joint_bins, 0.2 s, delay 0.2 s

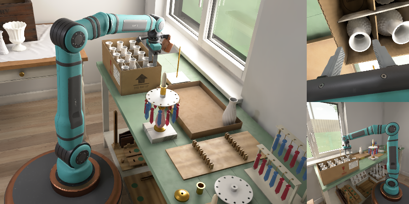R joints -18 -1 103 0 77 28, 617 180 175, 0 0 -100, 18 98 0, 58. Base. Camera -269 -1169 962, 47 69 -55, 85 -53 6

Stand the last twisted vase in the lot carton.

146 131 124 128 130 110 134 128 128 128
